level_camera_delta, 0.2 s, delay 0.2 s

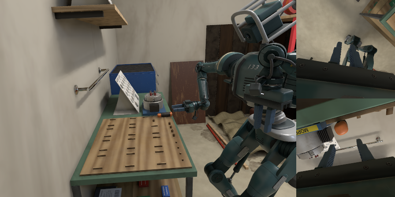R 155 469 1218, -100 6 -5, 5 -1 -100, 55. L 329 270 519, 1 100 0, -45 1 90, 21. Base. Camera 536, -1 30 95, 100 5 0

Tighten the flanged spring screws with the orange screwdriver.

R493507501500501500500 L500500500 B500500500
